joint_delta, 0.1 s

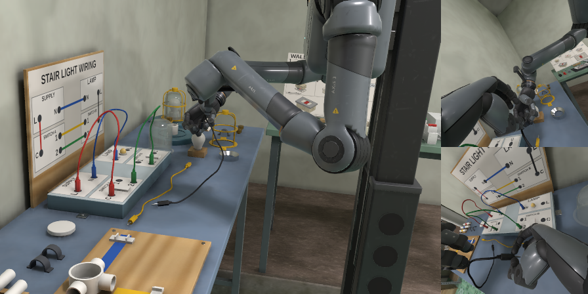R joints -15 43 -17 123 75 -52 46, 393 -119 989, -30 87 -39, 88 9 -46, 0, tips 17 34 108, 25 56 109, 6 45 66, -13 42 58. L joints -7 17 -32 131 58 -60 -34, 375 -70 1074, 2 -57 -82, -30 78 -55, 27, tips 17 -25 123, 25 -69 124, 6 -69 125, -13 -40 67. Torso joints 832. Base. Camera 193 1232 1366, 10 -95 -30, -99 -12 6

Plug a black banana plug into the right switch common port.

R500500500500500500500500t502504498i500498499m500500500r500500500 L468487464463469580432501t500500500i500500500m500500501r500500500 B500500500
